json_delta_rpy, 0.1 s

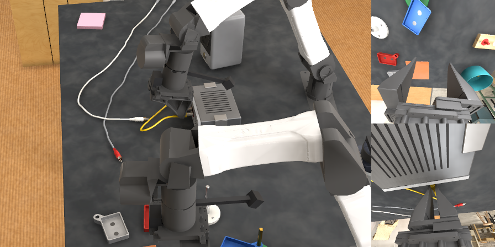R 426 -179 39, 21 2 -98, -16 99 -1, 10. L 399 292 115, 0 0 -100, -2 100 0, 75. Camera 459 974 1023, -3 -75 -66, -100 3 1

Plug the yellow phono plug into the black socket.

{"right": {"position": {"x": -0.7, "y": -0.2, "z": 0.1}, "rotation": {"roll": 0.1, "pitch": -0.2, "yaw": -0.1}, "grip": 0.00}}
